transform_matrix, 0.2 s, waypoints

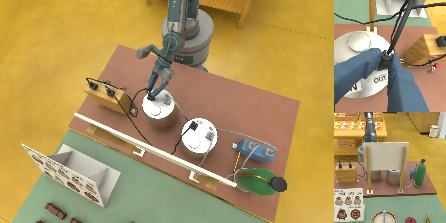R 570 -74 263, 60 -38 -71, -52 -85 2, 18. Base. Camera 889 150 980, -31 -16 -94, -23 97 -9
matrix: 0.610 -0.523 0.595 0.570 -0.359 -0.852 -0.382 -0.074 0.707 0.019 -0.707 0.263; gripper: 0.018
base: 0.000 0.000 0.000

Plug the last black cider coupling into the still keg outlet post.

matrix: 0.617 -0.523 0.589 0.568 -0.360 -0.852 -0.379 -0.074 0.700 0.022 -0.714 0.245; gripper: 0.000
